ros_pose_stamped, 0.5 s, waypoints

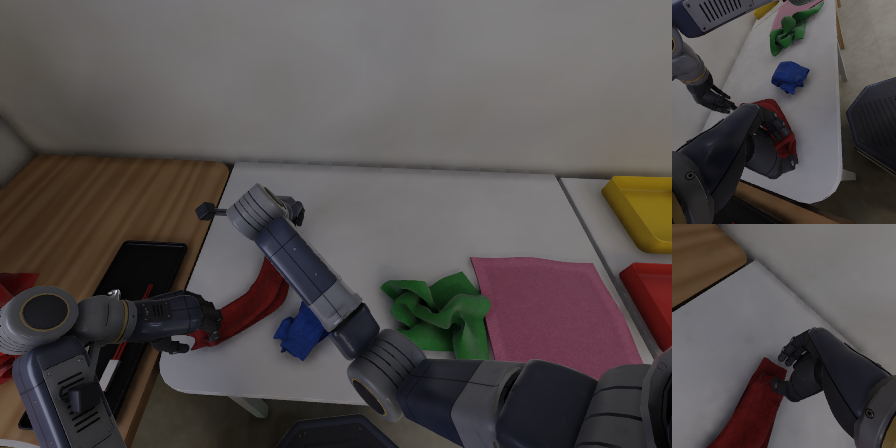R 543 78 800, 0 0 -100, 99 -16 0, 28, tips 15 26 124, 21 68 125, 4 68 125, -12 68 122, -28 70 109. L 316 221 802, 1 -2 -100, -39 92 -2, 33, tips 15 -24 124, 21 -72 125, 4 -72 125, -12 -69 122, -28 -71 109. Base. Head -6 52. Camera 108 -6 1371, 62 -6 -78, -10 -100 0
right_pose: {position: {x: 0.5434, y: 0.0785, z: 0.7996}, orientation: {x: -0.762, y: -0.647, z: 0.001, w: 0.000}}
right_gripper: {position: 0.0275}
right_thumb: {thumb_x: 0.0152, thumb_y: 0.0256, thumb_z: 0.1242}
right_index: {index_x: 0.0210, index_y: 0.0680, index_z: 0.1251}
right_middle: {middle_x: 0.0039, middle_y: 0.0682, middle_z: 0.1250}
right_ring: {ring_x: -0.0124, ring_y: 0.0681, ring_z: 0.1218}
right_little: {little_x: -0.0278, little_y: 0.0700, little_z: 0.1090}
left_pose: {position: {x: 0.3163, y: 0.2211, z: 0.8021}, orientation: {x: -0.197, y: 0.980, z: -0.011, w: 0.001}}
left_gripper: {position: 0.0335}
left_thumb: {thumb_x: 0.0153, thumb_y: -0.0239, thumb_z: 0.1239}
left_index: {index_x: 0.0209, index_y: -0.0724, index_z: 0.1252}
left_middle: {middle_x: 0.0039, middle_y: -0.0724, middle_z: 0.1253}
left_ring: {ring_x: -0.0124, ring_y: -0.0690, ring_z: 0.1218}
left_little: {little_x: -0.0277, little_y: -0.0712, little_z: 0.1090}
base: {forward: 0.0000, left: 0.0000, turn_left: 0.000}
head: {pan: -0.098, tilt: 0.899}

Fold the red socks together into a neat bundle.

right_pose: {position: {x: 0.5784, y: 0.0720, z: 0.8195}, orientation: {x: -0.762, y: -0.647, z: 0.001, w: 0.001}}
right_gripper: {position: 0.0276}
right_thumb: {thumb_x: 0.0151, thumb_y: 0.0258, thumb_z: 0.1242}
right_index: {index_x: 0.0210, index_y: 0.0684, index_z: 0.1250}
right_middle: {middle_x: 0.0046, middle_y: 0.0682, middle_z: 0.1246}
right_ring: {ring_x: -0.0121, ring_y: 0.0680, ring_z: 0.1218}
right_little: {little_x: -0.0277, little_y: 0.0701, little_z: 0.1090}
left_pose: {position: {x: 0.3429, y: 0.2128, z: 0.8043}, orientation: {x: -0.235, y: 0.972, z: -0.014, w: 0.001}}
left_gripper: {position: 0.0354}
left_thumb: {thumb_x: 0.0154, thumb_y: -0.0221, thumb_z: 0.1239}
left_index: {index_x: 0.0209, index_y: -0.0713, index_z: 0.1253}
left_middle: {middle_x: 0.0039, middle_y: -0.0721, middle_z: 0.1250}
left_ring: {ring_x: -0.0124, ring_y: -0.0722, ring_z: 0.1218}
left_little: {little_x: -0.0277, little_y: -0.0742, little_z: 0.1090}
base: {forward: -0.0001, left: -0.0001, turn_left: 0.000}
